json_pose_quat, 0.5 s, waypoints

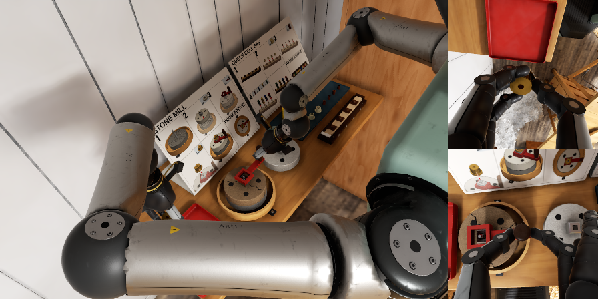R 554 -99 172, 57 0 -82, -1 -100 -1, 17, tips 0 -19 144, 23 88 141, 0 16 146, -23 84 142. L 541 302 304, 0 0 -100, -100 -2 0, 26, tips 0 20 144, 23 -1 144, 0 -24 147, -23 -7 145. Base. Camera 72 479 1038, 50 -44 -74, -75 -65 -13
{"right": {"position": [0.554, -0.099, 0.172], "rotation": [0.003, -0.955, 0.007, -0.297], "gripper": 0.017, "thumb": [0.000, -0.019, 0.144], "index": [0.023, 0.088, 0.141], "middle": [0.000, 0.016, 0.146], "ring": [-0.023, 0.084, 0.142]}, "left": {"position": [0.541, 0.302, 0.304], "rotation": [0.003, 0.714, -0.700, 0.000], "gripper": 0.026, "thumb": [0.000, 0.020, 0.144], "index": [0.023, -0.001, 0.144], "middle": [0.000, -0.024, 0.147], "ring": [-0.023, -0.007, 0.145]}, "base": [0.000, 0.000, 0.000]}

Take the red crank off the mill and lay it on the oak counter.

{"right": {"position": [0.518, -0.142, 0.203], "gripper": 0.002, "thumb": [0.000, 0.004, 0.134], "index": [0.023, 0.087, 0.141], "middle": [0.000, -0.017, 0.128], "ring": [-0.023, 0.081, 0.144]}, "left": {"rotation": [0.002, 0.714, -0.700, 0.000], "gripper": 0.012, "thumb": [0.000, 0.010, 0.141], "middle": [0.000, -0.010, 0.143], "ring": [-0.023, -0.005, 0.144]}}
